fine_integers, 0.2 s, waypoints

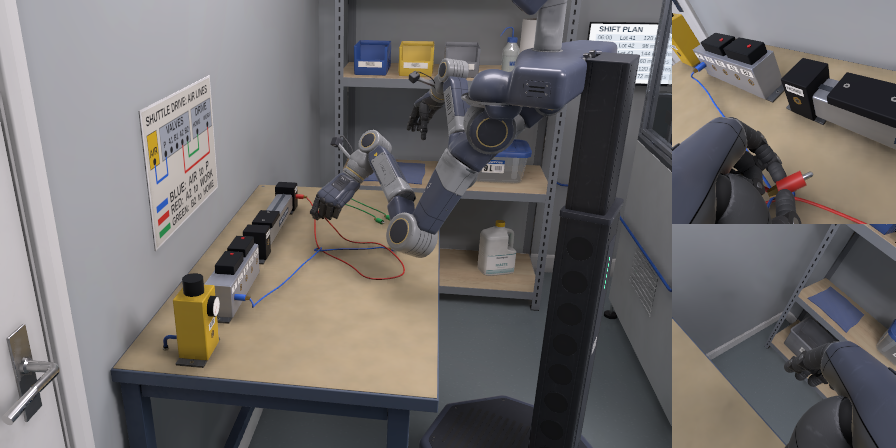R 460 -240 228, 15 15 -98, 71 -71 0, 96, tips 15 -12 123, 21 106 124, 4 106 125, -13 107 122, -28 104 102. L 514 215 82, 34 -6 -94, -15 -99 1, 0, tips 18 -36 105, 18 -58 107, 7 -45 63, -10 -42 56, -22 -42 51. Base. Camera -366 1553 725, 49 -78 -38, -85 -53 0
46017,-24002,22752,-28167,-11660,-2952,9600,1495,-1202,12307,2111,10564,12424,396,10632,12533,-1253,10668,12163,-2814,10436,10223,51420,21482,8158,30516,-2269,5444,29,1794,-3633,10544,1839,-5797,10740,657,-4528,6263,-1038,-4215,5621,-2195,-4178,5115,0,0,0

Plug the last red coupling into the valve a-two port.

46025,-24013,22746,-28177,-11661,-2956,9600,1492,-1200,12307,2112,10562,12425,393,10631,12533,-1256,10666,12164,-2816,10434,10224,50118,26442,8160,30857,-557,5361,0,2191,-6112,8796,2459,-3352,8866,660,-4491,6301,-1057,-4233,5587,-2155,-4183,5126,2,7,-3
